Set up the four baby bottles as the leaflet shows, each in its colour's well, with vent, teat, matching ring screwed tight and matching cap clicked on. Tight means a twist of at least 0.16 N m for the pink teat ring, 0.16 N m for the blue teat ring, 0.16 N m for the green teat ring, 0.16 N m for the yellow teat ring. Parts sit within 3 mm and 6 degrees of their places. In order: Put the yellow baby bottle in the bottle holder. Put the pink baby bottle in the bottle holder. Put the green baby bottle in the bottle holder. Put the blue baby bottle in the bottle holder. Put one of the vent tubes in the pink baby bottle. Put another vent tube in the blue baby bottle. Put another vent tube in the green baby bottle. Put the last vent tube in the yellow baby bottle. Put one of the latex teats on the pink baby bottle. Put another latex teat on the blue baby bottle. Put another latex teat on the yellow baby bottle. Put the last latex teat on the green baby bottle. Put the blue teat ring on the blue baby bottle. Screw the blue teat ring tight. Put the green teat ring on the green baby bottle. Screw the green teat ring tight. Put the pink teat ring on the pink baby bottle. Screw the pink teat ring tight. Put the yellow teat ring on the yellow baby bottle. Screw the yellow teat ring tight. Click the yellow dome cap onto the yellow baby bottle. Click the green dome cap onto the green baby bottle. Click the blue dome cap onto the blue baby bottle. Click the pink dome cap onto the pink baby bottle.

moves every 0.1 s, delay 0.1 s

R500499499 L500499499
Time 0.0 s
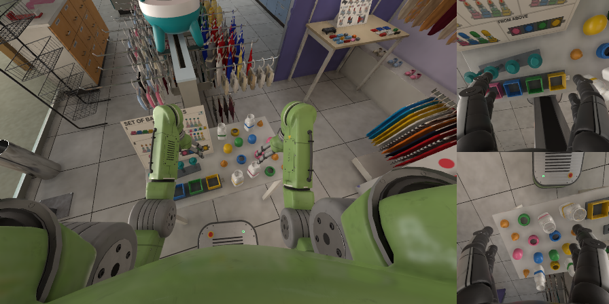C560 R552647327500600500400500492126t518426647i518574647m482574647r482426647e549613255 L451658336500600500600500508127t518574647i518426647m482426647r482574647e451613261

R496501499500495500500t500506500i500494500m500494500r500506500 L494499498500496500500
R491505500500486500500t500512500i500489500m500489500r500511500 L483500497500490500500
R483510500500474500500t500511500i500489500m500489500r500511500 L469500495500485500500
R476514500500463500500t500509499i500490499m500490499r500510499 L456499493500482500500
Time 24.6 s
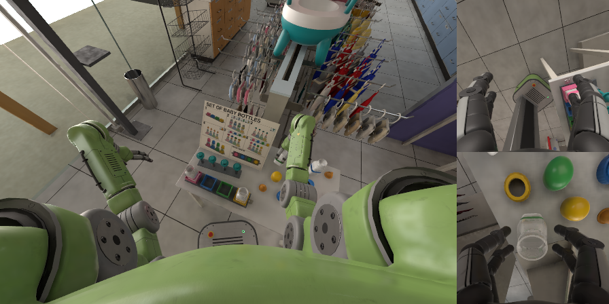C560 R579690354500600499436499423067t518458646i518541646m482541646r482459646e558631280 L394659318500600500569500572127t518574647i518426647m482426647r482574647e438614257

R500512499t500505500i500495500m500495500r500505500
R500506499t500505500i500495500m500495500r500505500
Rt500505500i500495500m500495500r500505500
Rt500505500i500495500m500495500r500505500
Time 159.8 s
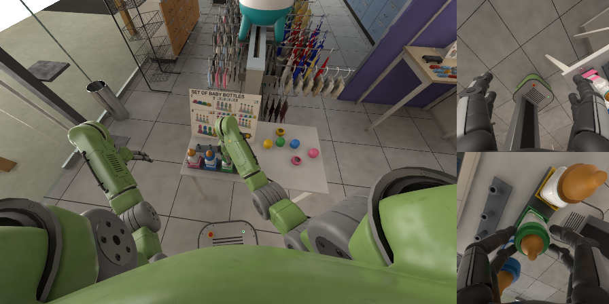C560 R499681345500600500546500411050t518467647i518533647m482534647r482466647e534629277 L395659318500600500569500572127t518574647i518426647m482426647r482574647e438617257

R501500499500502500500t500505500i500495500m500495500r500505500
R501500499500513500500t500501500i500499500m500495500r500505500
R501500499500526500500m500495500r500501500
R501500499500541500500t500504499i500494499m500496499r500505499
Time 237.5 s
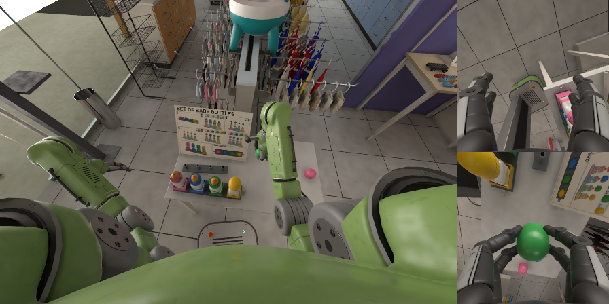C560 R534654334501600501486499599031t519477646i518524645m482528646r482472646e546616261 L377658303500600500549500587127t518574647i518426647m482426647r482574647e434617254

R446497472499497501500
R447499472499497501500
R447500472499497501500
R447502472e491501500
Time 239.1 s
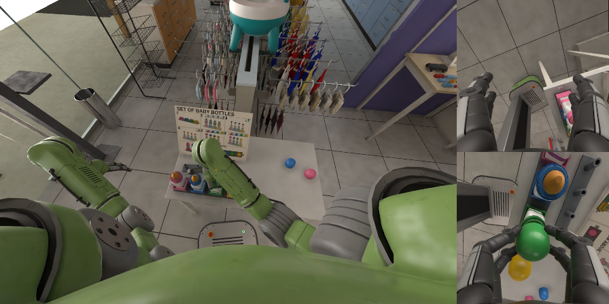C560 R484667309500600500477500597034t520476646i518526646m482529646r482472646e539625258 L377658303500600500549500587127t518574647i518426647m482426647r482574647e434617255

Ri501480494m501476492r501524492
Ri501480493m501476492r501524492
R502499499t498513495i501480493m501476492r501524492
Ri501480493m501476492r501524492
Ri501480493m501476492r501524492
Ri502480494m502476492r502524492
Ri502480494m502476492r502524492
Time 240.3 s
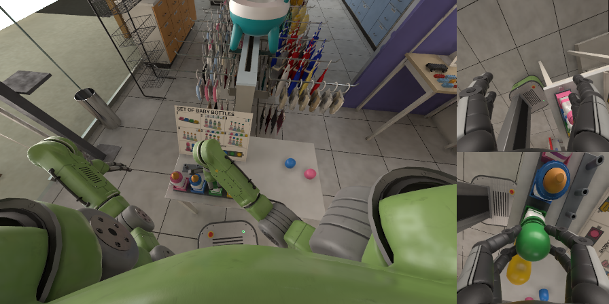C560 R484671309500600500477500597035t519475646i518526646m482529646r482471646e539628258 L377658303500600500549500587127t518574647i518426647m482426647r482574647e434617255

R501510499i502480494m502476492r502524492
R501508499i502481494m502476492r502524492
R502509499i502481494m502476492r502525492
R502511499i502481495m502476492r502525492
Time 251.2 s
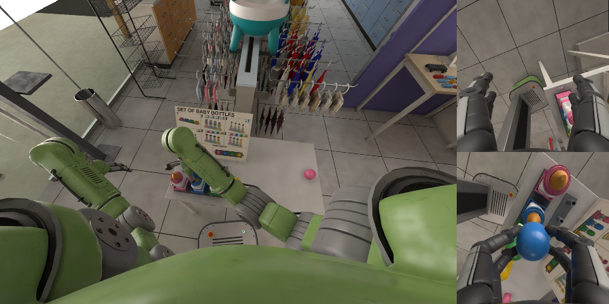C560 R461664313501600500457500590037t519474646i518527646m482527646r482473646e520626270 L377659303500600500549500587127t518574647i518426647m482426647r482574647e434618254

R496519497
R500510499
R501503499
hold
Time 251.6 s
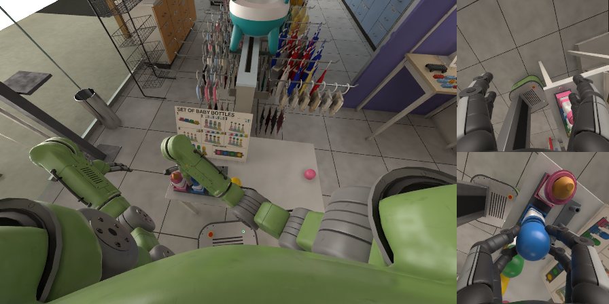C560 R460668313500600500457500590037t519474646i518527646m482527646r482473646e519630270 L377659303500600500549500587127t518574647i518426647m482426647r482574647e434618254

hold
hold
R502505499
R502510499
R501512500
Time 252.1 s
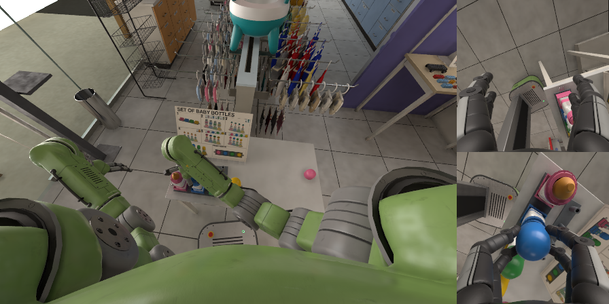C560 R460670313500600500457500590038t519474646i518527646m482528646r482473646e520631269 L377659303500600500549500587127t518574647i518426647m482426647r482574647e434618254

R501512500
R501511499
R501509499
R501507499
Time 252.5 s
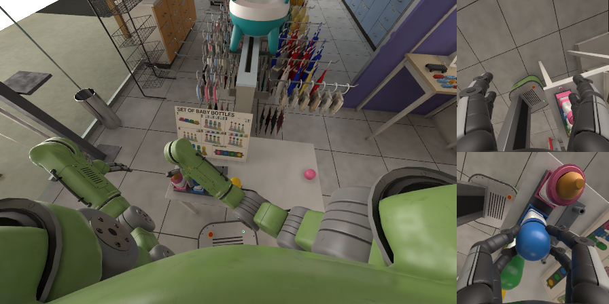C560 R460675313500600500457500590038t519474646i518528646m482528646r482473646e521633269 L377659303500600500549500587127t518574647i518426647m482426647r482574647e434618254

R501507499
R502508499
R502510498
hold
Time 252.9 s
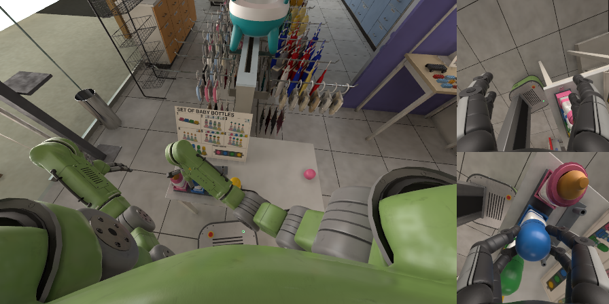C560 R459676313500600501458499591038t519474646i518527646m482528646r482473646e520633270 L377659303500600501549500587127t518574647i518426647m482426647r482574647e433618255

hold
hold
R502504499
R502499498
R502496498
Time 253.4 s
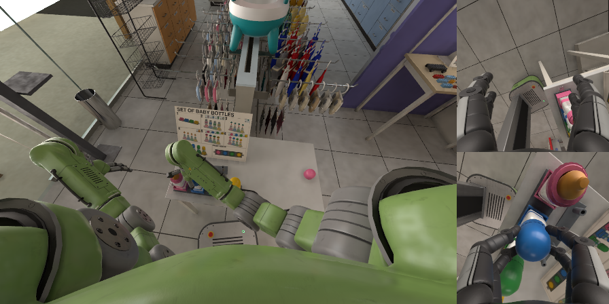C560 R460676313500600500457500590038t519474646i518528646m482528646r482473646e520633269 L377659303500600501549500587127t518574647i518426647m482426647r482574647e433618255

R501494499
R501493499
hold
hold
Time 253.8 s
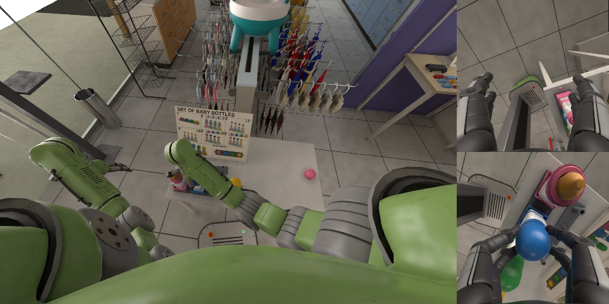C560 R460674313500600500457500590038t519474646i518527646m482528646r482472646e521633269 L377659302500600500549500587127t518574647i518426647m482426647r482574647e434618254

hold
hold
R501501500t499512497i500483496m500483496r500517496
R501504499t500504499i500494499m500494499r500506499
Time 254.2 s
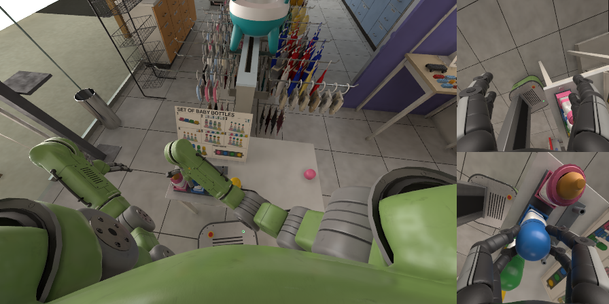C560 R460675313500600500457500590038t519473646i518528646m482528646r482472646e521633269 L377659303500600500549500587127t518574647i518426647m482426647r482574647e434618254

R501504499t500499500i500501500m500501500r500499500
R501502499t500499500
Rt500498500i500501500m500501500r500499500
Rt500498500i500502500m500502500r500498500
Rt500495500i500505500m500505500r500495500
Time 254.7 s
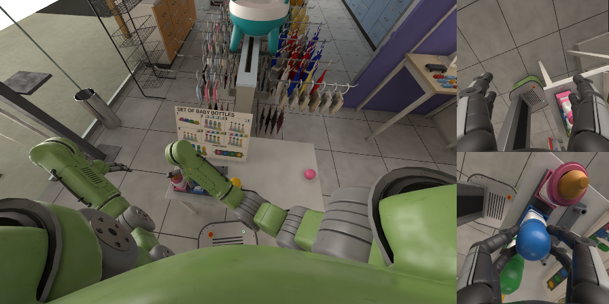C560 R460676313500600500457500590045t519470646i518531646m482531646r482469646e521633269 L377659303500600500549500587127t518574647i518426647m482426647r482574647e434618254

R501500499t499494500i500506500m500506500r500494500
Rt499496500i500504500m500504500r500496500
R501498499t499497500
R501489499t500493500i500507500m500506500r500493500
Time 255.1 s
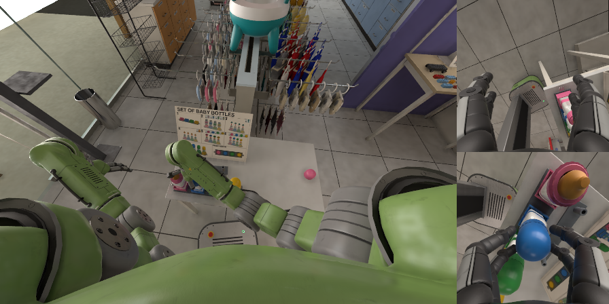C560 R460676313500600500457500590054t519465646i518535646m482536646r482465646e521633269 L377659303500600500549500587127t518574647i518426647m482426647r482574647e434618254

R504479501
R513469506
R524465512
R538472519
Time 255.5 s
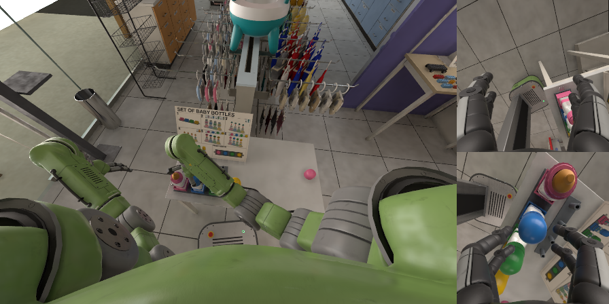C560 R465664316500600501457499590066t519459646i518541646m482541646r482459646e522628270 L377659303500600500549500587127t518574647i518426647m482426647r482574647e434618254

R550483524
R557491525m500501501
R558496524
R559500523
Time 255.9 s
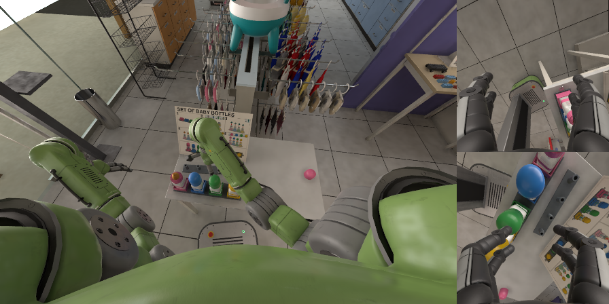C560 R487659326499600500457499590067t519459646i518542646m482542647r482459646e532625270 L377659303500600500549500587127t518574647i518426647m482426647r482574647e434618254

R559501521
R560500519
R561500516
R562500514
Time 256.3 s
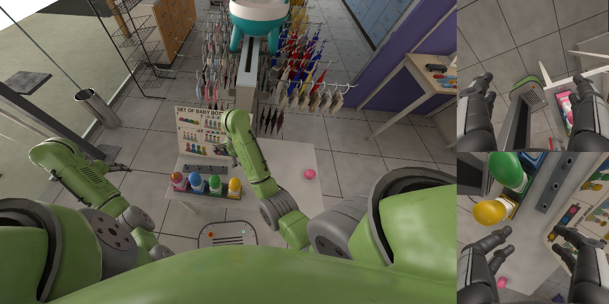C560 R513659335499600500457500590067t519459646i518542646m482542647r482459646e541624268 L377659302500600500549500587127t518574647i518426647m482426647r482574647e434618254

R562500512
R563501510
R563501508
R563500506
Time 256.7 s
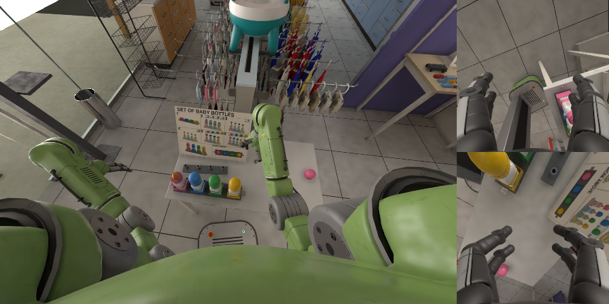C560 R539659339499600500457499590067t519459646i518542646m482542647r482459646e547624267 L377659302500600501549500587127t518574647i518426647m482426647r482574647e433618254

R563500504
R563500501
R563500498
R563501496
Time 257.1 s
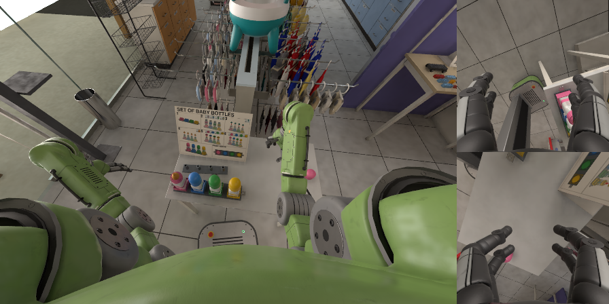C560 R565659340499600500457499590067t519459646i518542646m482542647r482459646e553622269 L377659302500600500549500587127t518574647i518426647m482426647r482574647e433618254

R563501495500500499500
R563504493
R562508491
R559516489
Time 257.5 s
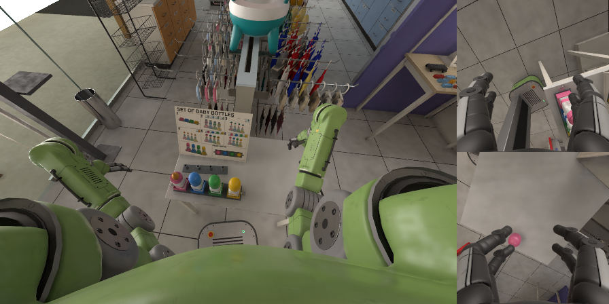C560 R592661338499600500457499590067t519459646i518542646m482542647r482459646e561622272 L377659302500600501549500587127t518574647i518426647m482426647r482574647e433618254

R556523487
R550532487
R543540488
R532546491
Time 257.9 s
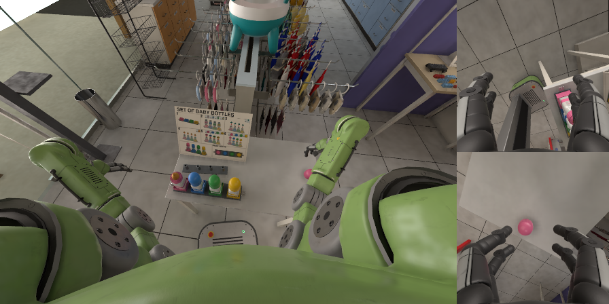C560 R613674333499600500457500590067t519459646i518542646m482542647r482459646e568627273 L377659302500600501549500587127t518574647i518426647m482426647r482574647e433618254

R521547494
R511542496
R505533497
R501521498
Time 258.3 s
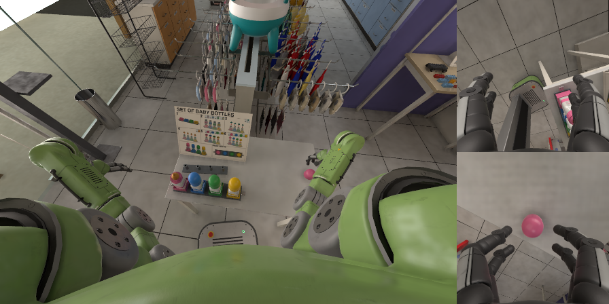C560 R619692331499600499457500590067t519459646i518542646m482542647r482459646e570632273 L377659302500600500549500587127t518574647i518426647m482426647r482574647e433618254

R500510499
R499504499
hold
R500500499
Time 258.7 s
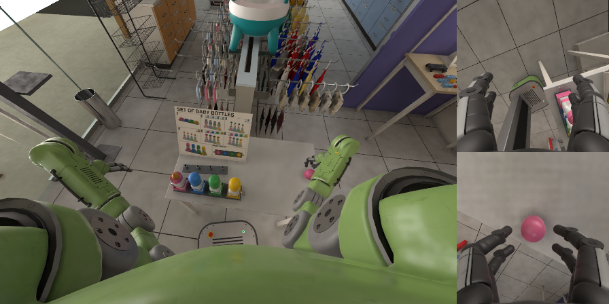C560 R619695331500600500457500590067t519459646i518542646m482542647r482459646e569633272 L377659302500600500549500587127t518574647i518426647m482426647r482574647e433618254

hold
R500501499t500503501i500497501m500497500r500503501
R500508499t500505501i500495501m500495500r500505501
R500515500t500505500i500495500r500505500
R500521500t500505500i500495500m500495500r500505500
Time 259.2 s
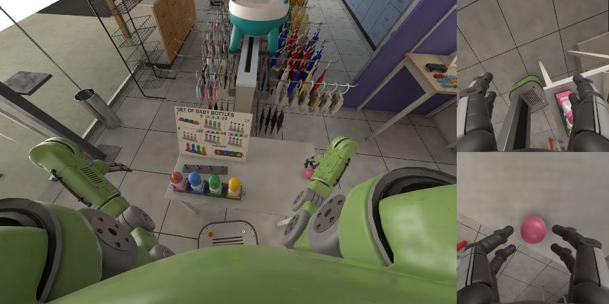C560 R619700332500600500457500590058t519464647i518537647m482538647r482463647e570633273 L377659303500600500549500587127t518574647i518426647m482426647r482574647e433618254

R500522499t500505500i500495500m500495500r500505500
R499520499t500505500i500495500m500495500r500505500
R500515499t500505500i500495500m500495500r500505500
R500507499t500506500i500495500m500494500r500505500
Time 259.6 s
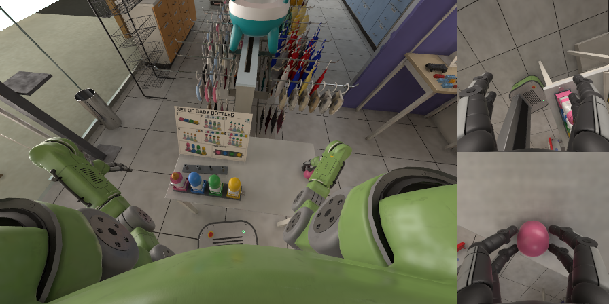C560 R619707332500600500457500590047t519469647i518532647m482533647r482468647e570635273 L377659302500600500549500587127t518574647i518426647m482426647r482574647e433618254

Rt500505500i500495500m500494500r500505500
Rt500501500i500495500m500499500r500505500
Rt500504499i500495499m500495499r500504499
Rt500510497i500487496m500485496r500513496
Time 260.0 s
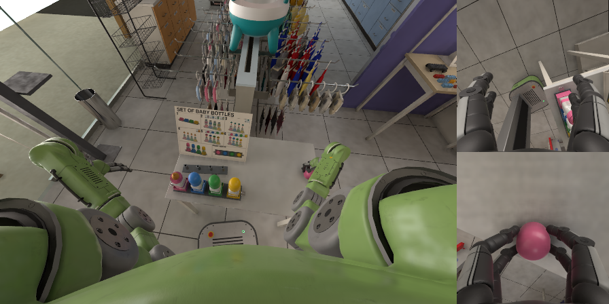C560 R619708331500600500457500590041t519472647i518529647m482530647r482471647e570635273 L377659302500600500549500587127t518574647i518426647m482426647r482574647e433618254

Rt500517495i500479493m500476493r500522493
Rt500517494i500476492m500475492r500524492
hold
R500498499i500478493r500522493
R499489499500499500500t499515495
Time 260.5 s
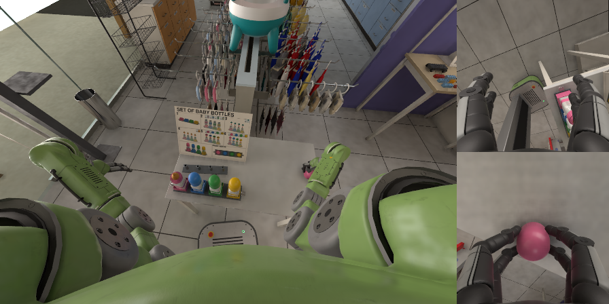C560 R619708331500600500457500590036t519475646i518527646m482528646r482473646e570635273 L377659302500600500549500587127t518574647i518426647m482426647r482574647e433618254

R499478499
R497463500500499500500
R494451500
R488444500499499500500
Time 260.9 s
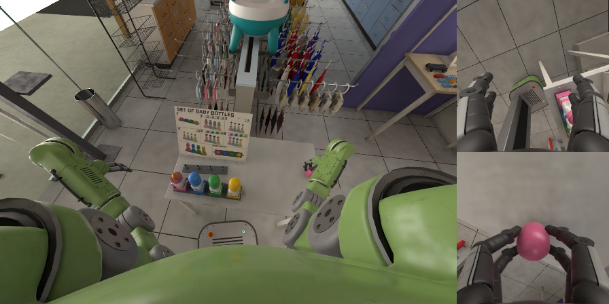C560 R618696332500600501456500590036t519475646i518527646m482528646r482473646e568633271 L377659302500600500549500587127t518574647i518426647m482426647r482574647e433618254

R482443500499498501500
R473444501499498501500
R466448501499498501500
R457456501
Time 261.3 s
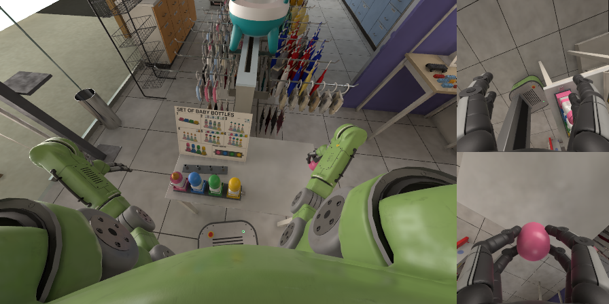C560 R609672332501600500454500589036t518475646i518527646m482528646r482473646e564627270 L377659302500600500549500587127t518574647i518426647m482426647r482574647e433618254

R450464502499498501500
R444472502
R441479502500498501500
R439486503500498501500
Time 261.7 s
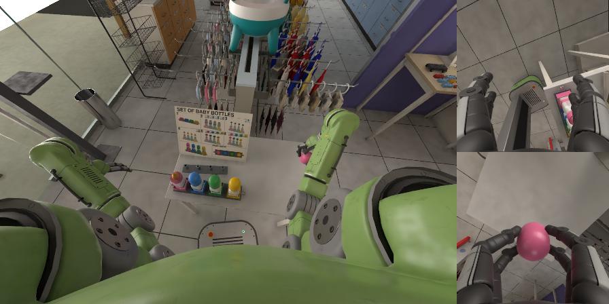C560 R587657333501600500452500588036t518475646i518527646m482528646r482473646e556622266 L377659303500600500549500587127t518574647i518426647m482426647r482574647e433618254

R438491503499498501500
R437496503
R437499503499498502500
R437499501500498502500
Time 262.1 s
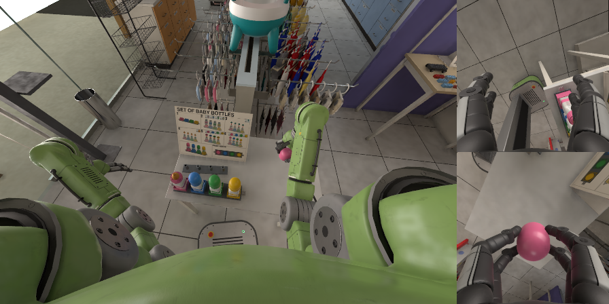C560 R561654335501600500450501586036t518475646i518527646m482528646r482473646e550620263 L377659303500600500549500587127t518574647i518426647m482426647r482574647e433618255

R436500498500498501500
R436500493500498501500
R437500489
R438500486500498501500
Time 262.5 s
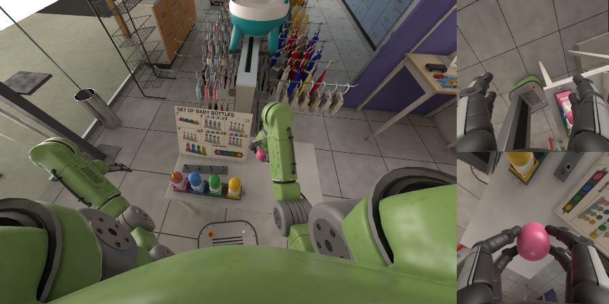C560 R533654333501600500447501585036t518475646i518527646m482528646r482473646e546619262 L377659303500600500549500587127t518574647i518426647m482426647r482574647e434618254

R439500484
R439500484500498502500
R438500485500498502500
R438500486500498501500
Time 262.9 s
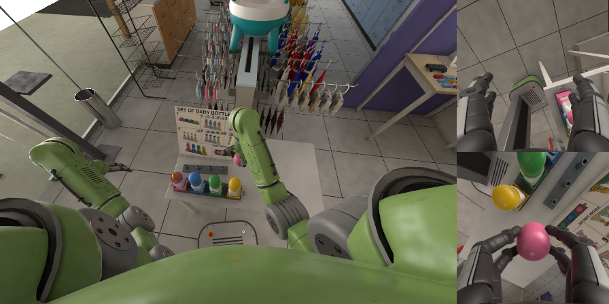C560 R504654327501600500444500583036t518475646i518527646m482528646r482473646e540619264 L377659303500600500549500587127t518574647i518426647m482426647r482574647e434618255

R438499486
R438499487500498501500
R438500488
R438500489500498502500
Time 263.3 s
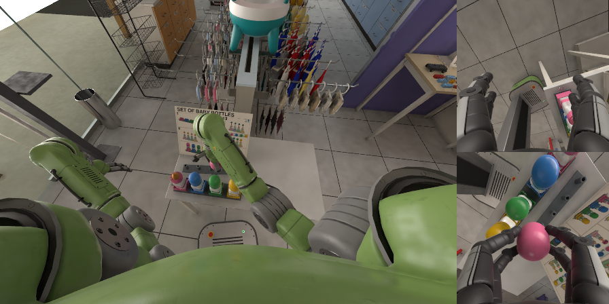C560 R480654322502600500442501582036t518475646i518527646m482528646r482473646e527619270 L377659303500600500549500587127t518574647i518426647m482426647r482574647e434618254

R438499489
R438500490500498502500
R439503491
R445511492500499501500
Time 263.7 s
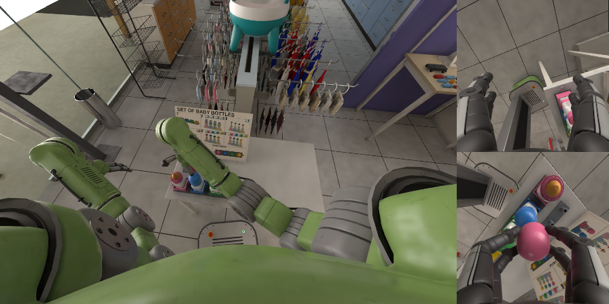C560 R451655318501600500440501580036t518475646i518527646m482528646r482473646e509619276 L377659302500600500549500587127t518574647i518426647m482426647r482574647e434618254

R454520493
R470526495501499502500
R485526497
R496519498
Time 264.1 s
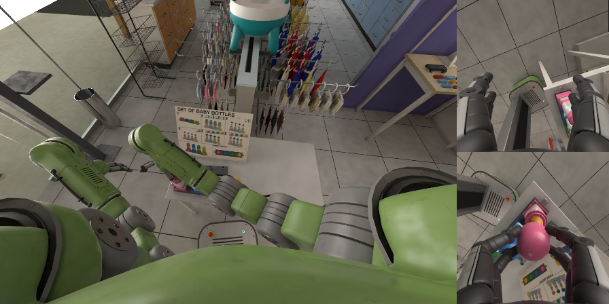C560 R437665316501600500439501580036t518475646i518527646m482528646r482473646e501620277 L378659302500600500549500587127t518574647i518426647m482426647r482574647e435618254

R500510499
hold
R501500499
hold
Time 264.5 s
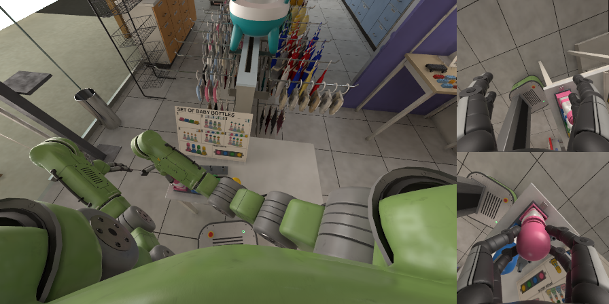C560 R436668316500600500439500580037t519474646i518527646m482528646r482473646e501622277 L377659302500600500549500587127t518574647i518426647m482426647r482574647e434618254

hold
hold
hold
R502499499
hold
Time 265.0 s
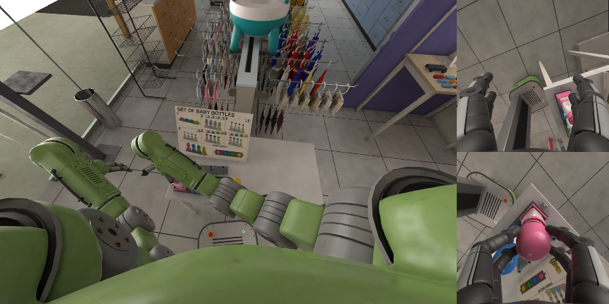C560 R436668316500600500439500580038t519474646i518528646m482528646r482473646e501622277 L377659302500600500549500587127t518574647i518426647m482426647r482574647e434618254

R502499499
Re501483500
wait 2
R501504500
R501510500
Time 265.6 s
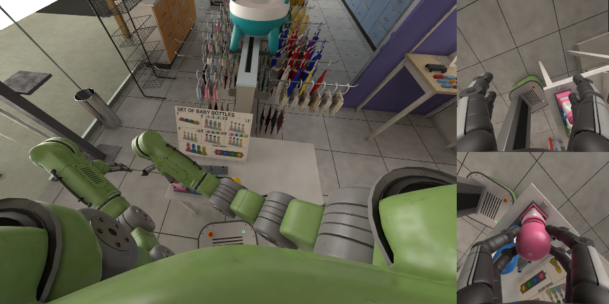C560 R436668316500600500439500580038t519474646i518528646m482528646r482473646e501622277 L377659302500600500549500587127t518574647i518426647m482426647r482574647e434618254

R501513499
R501513499
R501510499
R501508499
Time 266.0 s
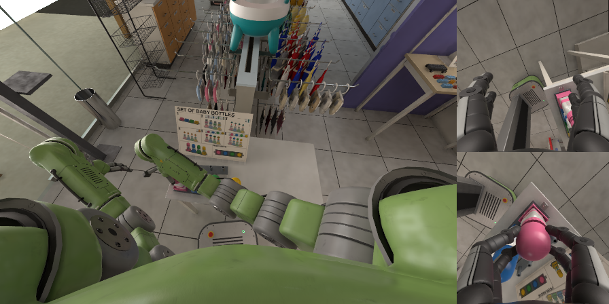C560 R436674316500600500439500580038t519474646i518528646m482528646r482473646e502623277 L377659302500600500549500587127t518574647i518426647m482426647r482574647e434618254

R501507499
R501507499
R502508499
R502510499
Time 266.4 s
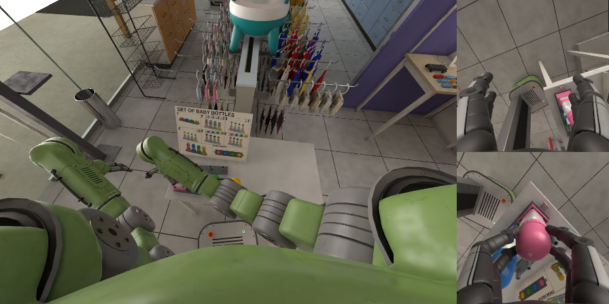C560 R436676316500600501439499580038t519474646i518528646m482528646r482473646e501624277 L377659303500600501549500587127t518574647i518426647m482426647r482574647e434618255

hold
hold
R503504499
R503499498
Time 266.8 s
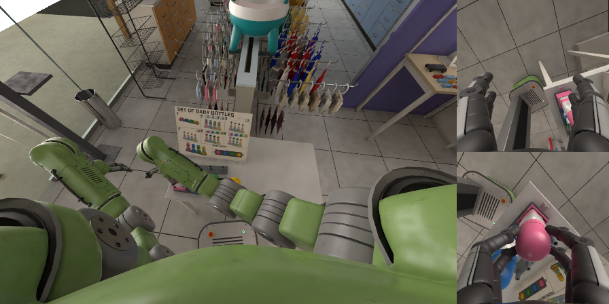C560 R435676317499600500439499580038t519474646i518527646m482528646r482472646e501624277 L377659303500600501549500587127t518574647i518426647m482426647r482574647e433618255

R502496499
R502494499
R502493499
R502495498
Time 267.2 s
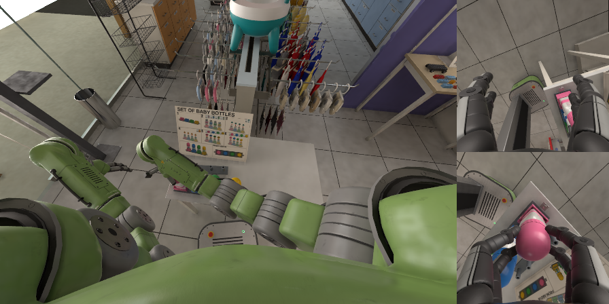C560 R436675316500600500439500580038t519474646i518527646m482528646r482472646e502624276 L377659302500600500549500587127t518574647i518426647m482426647r482574647e435618254

hold
hold
hold
hold
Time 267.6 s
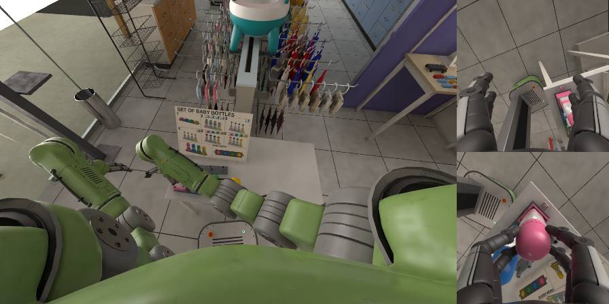C560 R436674316500600500439500580038t519474646i518527646m482528646r482472646e502624277 L377659302500600500549500587127t518574647i518426647m482426647r482574647e434618254

hold
R501501499t500512497i500483495m500482495r500518495
R501504499t500504499i500494499m500494499r500506499
R501504499t500499500i500501500m500501500r500499500
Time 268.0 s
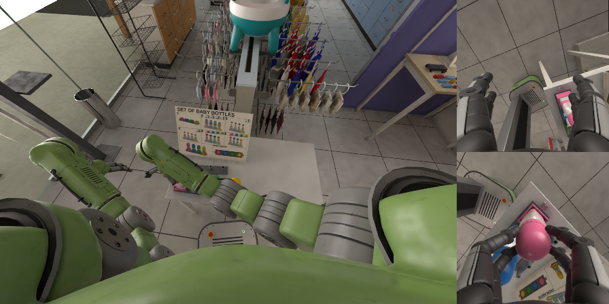C560 R436675316500600500439500580038t519473646i518528646m482528646r482472646e502624276 L377659302500600500549500587127t518574647i518426647m482426647r482574647e434618254

R501502499i500501500m500501500r500499500
Rt500498500i500501500m500501500r500499500
R502500499t500498500i500502500m500502500r500498500
Rt500494500i500505500m500505500r500495500
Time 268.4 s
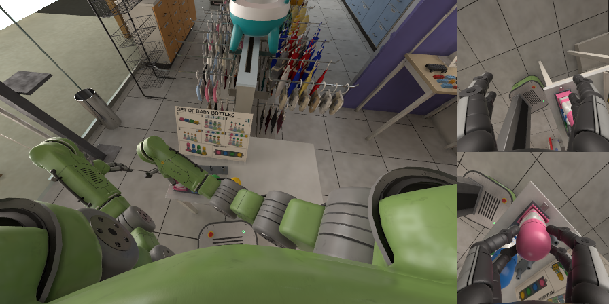C560 R436676316500600500439500580043t519471646i518530646m482531647r482470646e502624276 L377659302500600500549500587127t518574647i518426647m482426647r482574647e434618254

Rt499494500i500506500m500505500r500495500
Rt499496500i500504500m500503500
R501498499t500498500m500502500r500497500
R501489499t500493500i500507500m500506500r500493500
